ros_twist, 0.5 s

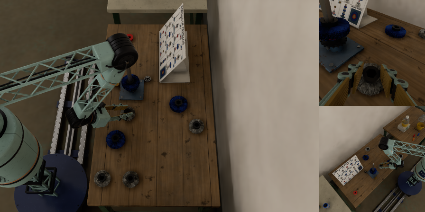R 331 -541 52, 42 -68 -60, -85 -53 0, 45. Base. Camera -522 -760 1712, 47 1 -88, 1 -100 -1

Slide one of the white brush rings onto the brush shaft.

twist: {linear: {x: 0.001, y: -0.001, z: 0.016}, angular: {x: 0.00, y: 0.00, z: 0.00}}
gripper: {position: 0.035}
cmd_vel: {linear: {x: 0.000, y: 0.000}, angular: {z: 0.000}}
